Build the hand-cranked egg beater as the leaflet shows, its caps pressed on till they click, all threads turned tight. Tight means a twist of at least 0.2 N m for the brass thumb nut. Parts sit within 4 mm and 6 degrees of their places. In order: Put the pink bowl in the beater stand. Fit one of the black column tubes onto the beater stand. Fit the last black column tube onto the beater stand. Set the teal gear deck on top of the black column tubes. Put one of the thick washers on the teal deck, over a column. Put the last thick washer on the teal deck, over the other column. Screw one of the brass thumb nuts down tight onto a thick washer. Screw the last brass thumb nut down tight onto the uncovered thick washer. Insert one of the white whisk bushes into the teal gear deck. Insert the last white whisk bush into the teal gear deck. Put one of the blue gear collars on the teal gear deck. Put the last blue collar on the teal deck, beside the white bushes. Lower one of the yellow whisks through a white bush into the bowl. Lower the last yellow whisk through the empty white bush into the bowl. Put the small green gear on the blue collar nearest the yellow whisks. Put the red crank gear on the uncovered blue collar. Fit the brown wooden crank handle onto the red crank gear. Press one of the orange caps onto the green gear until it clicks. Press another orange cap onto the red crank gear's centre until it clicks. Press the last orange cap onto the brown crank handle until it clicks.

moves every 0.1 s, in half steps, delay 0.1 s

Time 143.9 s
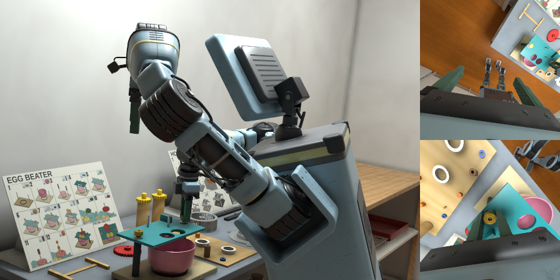C509 R493640723500600500542500409024e556573765 L464552609500600500526500597110e483531543

hold
hold
hold
R500498498500550500500
R500498498500598500500
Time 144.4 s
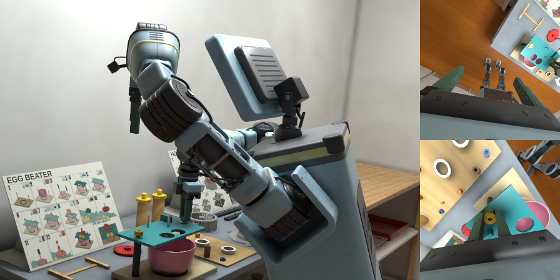C509 R493640723500600500537500407024e556573765 L464552609500600500526500597110e483531543

R500498498500614500500e496496497
R500498500500616500500
R500500500500616500500e502492500
R500500500500616500500
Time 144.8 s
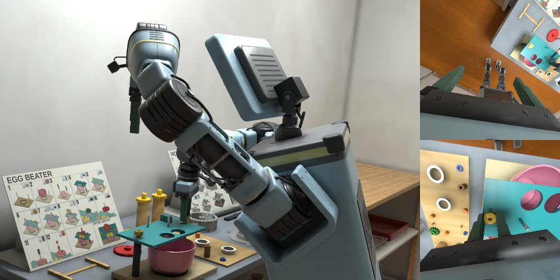C509 R493640722500600500453500412024e555573765 L464552609500600500526500597110e483531543

R500500500500616502500
R500500500500616502500e500500500
R500498500500616500500
R500498500498616500500
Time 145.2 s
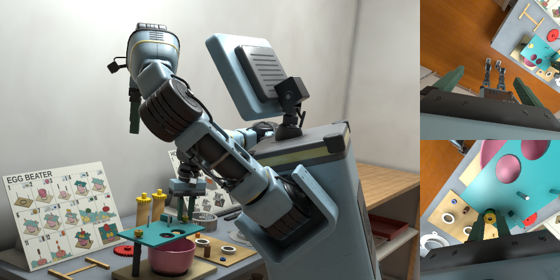C509 R493640722501600500400501491024e555572765 L464553609501600500526500597110e483531543

R500498500498616502500e504496501
R500498500500618502500
R500498500500618500500
R502498500500616500500e500496500
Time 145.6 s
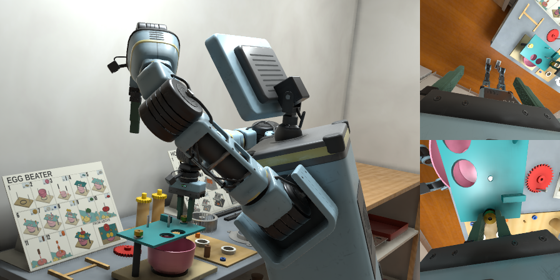C509 R493640722500600500423500564024e555573765 L464552609500600500526500597110e483531543

R502498500500616500500
R502498500500616500500
R502498500500616502500e504494501
R502498500500616502500
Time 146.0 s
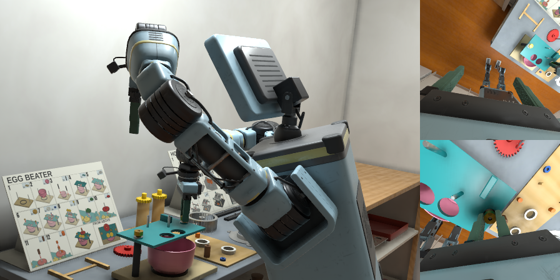C509 R493640723500600500501500600024e555572765 L464552609500600500526500597110e483531543

R502500498498616500500
R502500498498616500500e500498500
R502500498498616500500
R502500498498616500500e502496500
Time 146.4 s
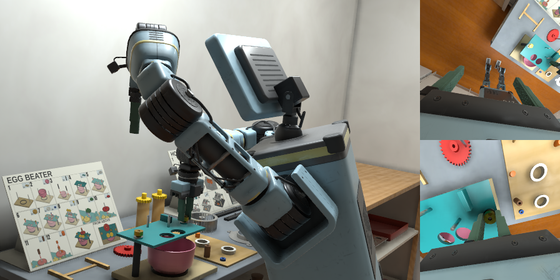C509 R493640723500600500578499563024e555571764 L464552609500600500526500597110e483531543

R502500498498616502500
R500500498498616502500
R500500498498616502500e502498500
R500498498500608502510
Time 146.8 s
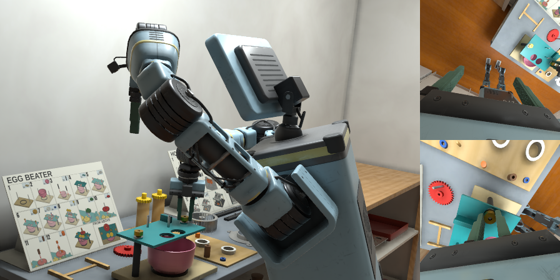C509 R493640723501600500598500479024e555571764 L464552609500600500526500597110e483531543

R500498498500568500500
hold
hold
R500502500500500502500
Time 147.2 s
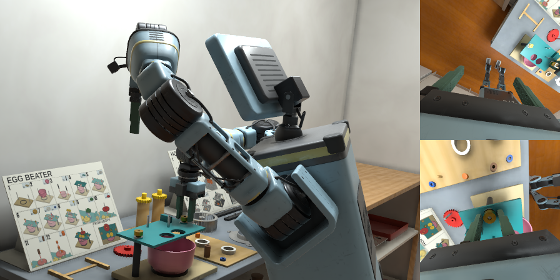C509 R493640722501600500581500442034e555571764 L464552609500600500526500597110e483531543

hold
R500500500
hold
hold
R500500500500454500500
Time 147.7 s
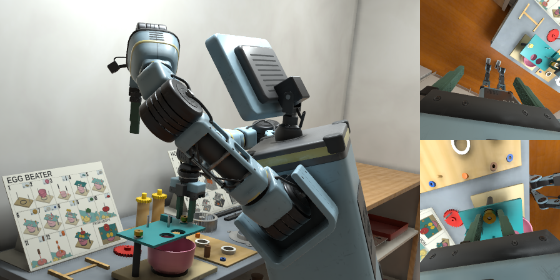C509 R493640722500600500581500442034e555571764 L464552609500600500526500597110e483531543

R500500500500408500500e502494500
R500500500500392500500
R500498500502390498500
R500500500502392498500
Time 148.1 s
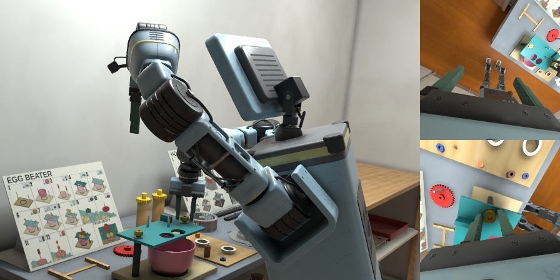C509 R493640722500600500597500524034e555571764 L464552609500600500526500597110e483531543

R500500500500392500500e500502500
R500500500500390500500
R500500500500390500500e502496500
R500500500500392500500
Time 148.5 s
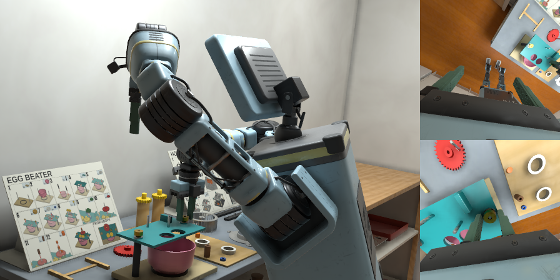C509 R493640722500600500556500583034e555571764 L464552609500600500526500597110e483531543

R500500500500392500500
R500502500502392498500
R500500502502392500500e500500500
R500500500500390500500
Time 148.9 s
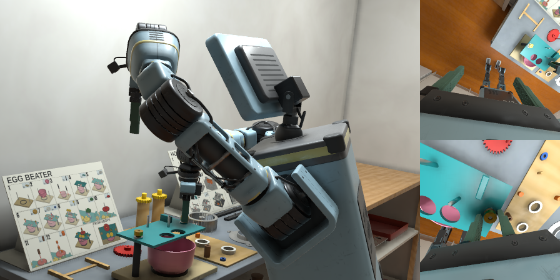C509 R493640722500600500477500597034e555572765 L464552609500600500526500597110e483531543

R500500500500390500500
R500500500502392500500e500498500
R500500500502392500500
R500500500500390498500
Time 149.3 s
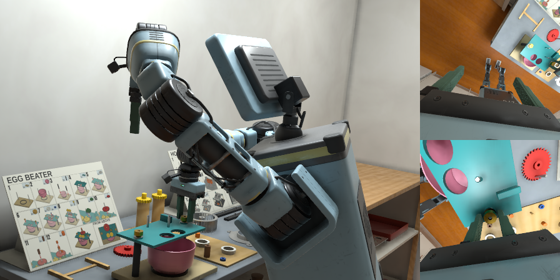C509 R493640722500600500413500549034e556572765 L464552609500600500526500597110e483531543

R500500500500390498500e498502500
R500500500500392500500
R500500500500392500500e500498500
R500500500502392500500
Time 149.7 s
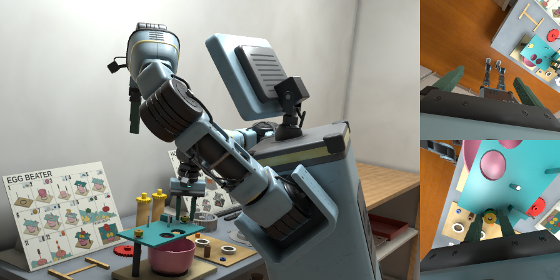C509 R493640722501600500409500458034e555573765 L464552609500600500526500597110e483531543

R500500500502390500500
R500500500500390500500e500502500
R500500500500400500466
R500500500500438500500
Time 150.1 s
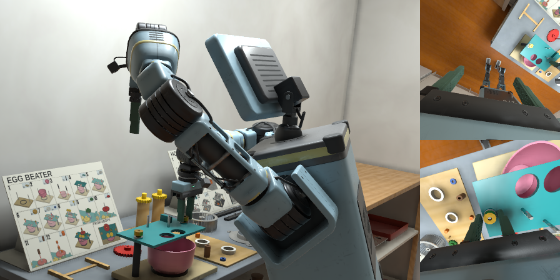C509 R493640723500600500463500407025e555573765 L464552609500600500526500597110e483531543

R500500500500478500500
hold
hold
hold
R500500500498546500500e498494498
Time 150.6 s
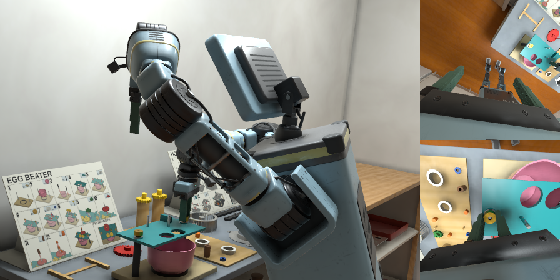C509 R493640722500600500467500406024e555573765 L464552609500600500526500597110e483531543

R500500500498592500500
R500500500500606500500
R500500500500606502500e502496500
R500500500500608502500
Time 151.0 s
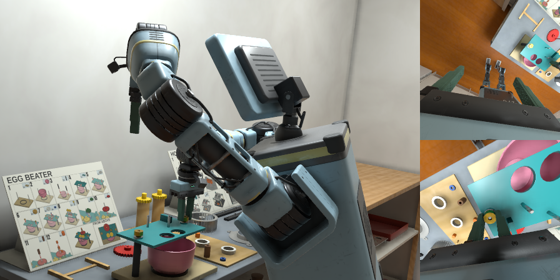C509 R493640722500600500412500453024e555572765 L464552609500600500526500597110e483531543

R500500500498608500500
R500500500498608500500
R500500500500608502500e502496500
R500500500500606502500
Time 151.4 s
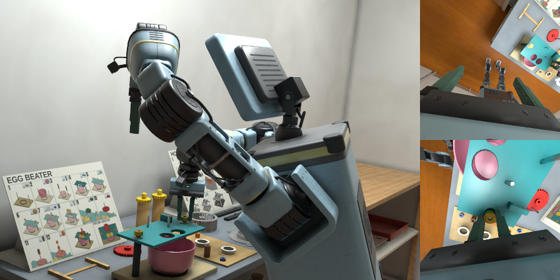C509 R493640722501600500403501524024e555572765 L464552609500600500526500597110e483531543

R500500500500606502500
R500500500500608502500e502496500
R500500500500604502500
R500500500500580500500
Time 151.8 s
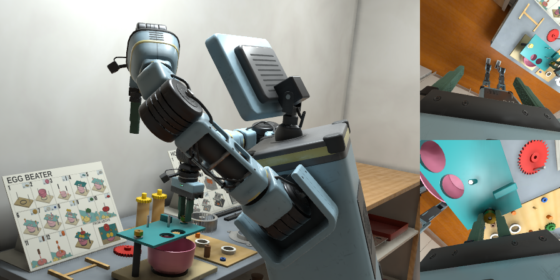C509 R493640722500600500450500587024e555572764 L464552609500600500526500597110e483531543

R500500500500556500500
R500500500500546502500
R500500500500546502500e502494500
R500500500500546500500
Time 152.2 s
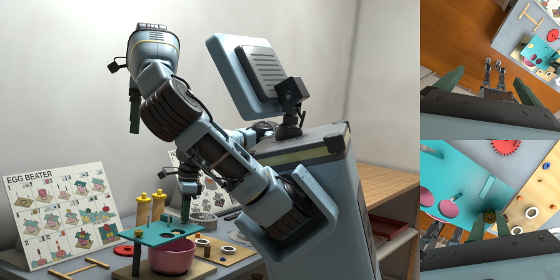C509 R493640723500600500492500600024e555572765 L464552609500600500526500597110e483531543

R500500500500492500500
hold
hold
hold
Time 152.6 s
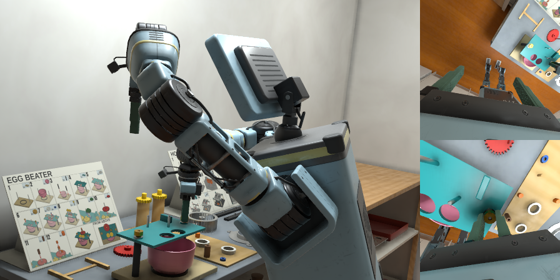C509 R493640722500600500494500600024e555572765 L464552609500600500526500597110e483531543

hold
R500500500500506500500
R500500500500514500500
R500500500500514500500
hold
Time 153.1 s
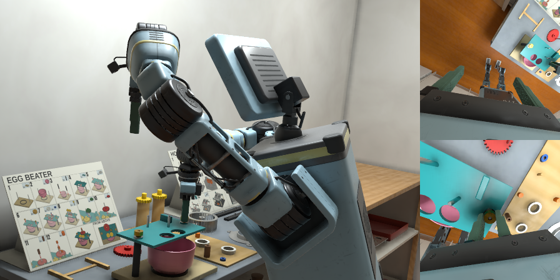C509 R493640722500600500499500600024e555572765 L464552609500600500526500597110e483531543

hold
R500500500500502500510
R500500500500502500509
hold
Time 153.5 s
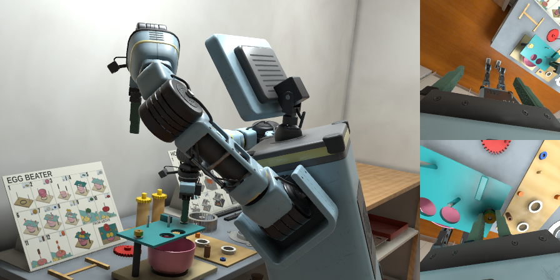C509 R493640722500600500500500600034e555572765 L464552609500600500526500597110e483531543

hold
R500496500
R500476500
R503456506500502500530
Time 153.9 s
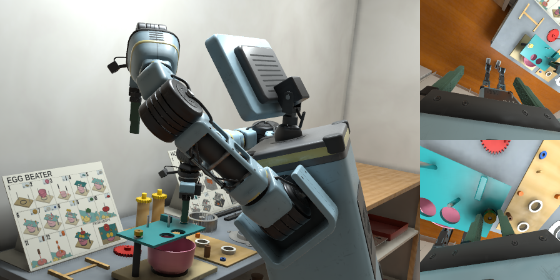C509 R493639723500600500501500600033e556571765 L464552609500600500526500597110e483531543

R512452528500508500500
R519462551500516500500
R526492570500520500500
R529520579500522500500
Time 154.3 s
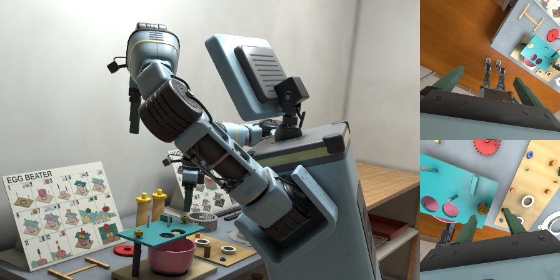C509 R497631732499600500511500599063e565572767 L464552609500600500526500597110e483531543

R531540579500524498500
R530548577500524500500
R528556573500522500500e546518504
R527560568500520500500
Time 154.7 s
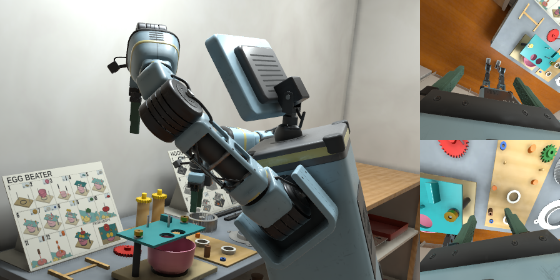C509 R503639747500600499526501596063e577577768 L464552609500600500526500597110e483531543

R523564564500518500500
R522570560500518500500
R517570549500514500500
R513566536500510500500
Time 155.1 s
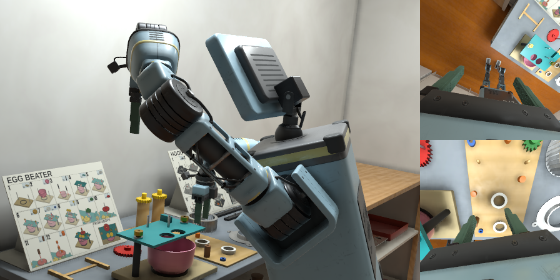C509 R508654761500600499540501592063e582581769 L464552609500600500526500597110e483531543

R507552521502506500500
R503538506
R502522500
R500510500
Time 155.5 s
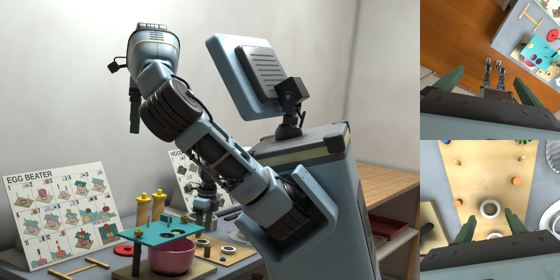C509 R510665765500600499543500590063e581583769 L464552609500600500526500597110e483531543

hold
hold
hold
R500516500
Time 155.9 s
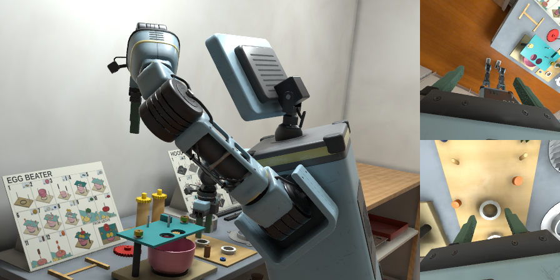C509 R510666765500600500543500590063e581583769 L464552609500600500526500597110e483531543

R500532502
R500530502
R500520502
R500512500
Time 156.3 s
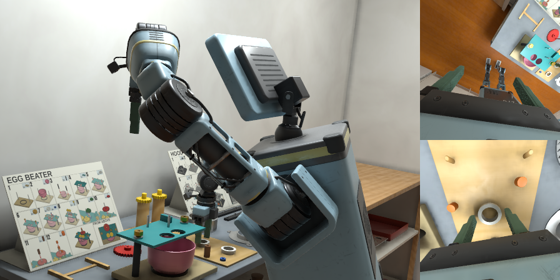C509 R510671765500600500543500590063e579584769 L464552609500600500526500597110e483531543

R500508498
hold
hold
R500500500500500500460
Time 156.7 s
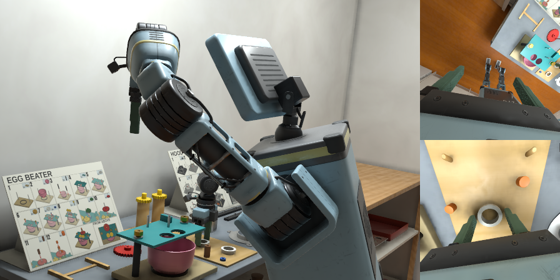C509 R510672765500600500543500590063e579584769 L464552609500600500526500597110e483531543

R500500500500500500460
R500500500500500500460
R500500500500500500490
R500500500500500500490
R500500500500500500490
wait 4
R500474500
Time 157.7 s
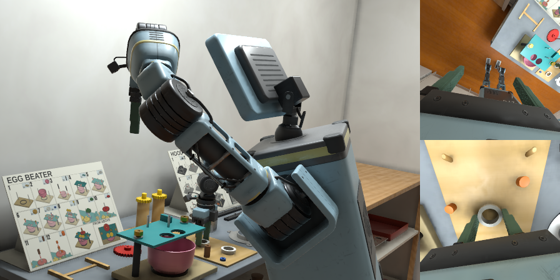C509 R510672765500600500543500590052e579584769 L464552609500600500526500597110e483531543

R500446500
R497424492500496500500
R494414483500492500500
R488410468500486500500e502480500
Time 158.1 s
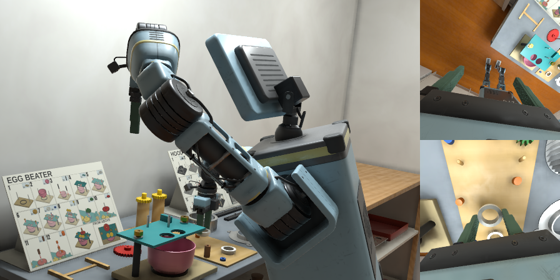C509 R509657763500600500540500592052e583582769 L464552609500600500526500597110e483531543

R483414449500478498500e488476500
R477422434500470498500e472476500
R474432426498466498500
R473442421500466500500
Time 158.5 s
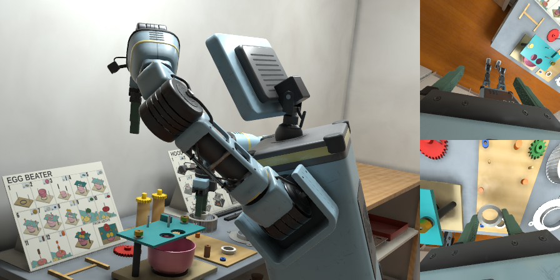C509 R503638748500600500517500599052e578577768 L464552609500600500526500597110e483531543

R471452419500464500500
R471462419498464500500
R471468419498464500500
R471474419500464500500e437472485
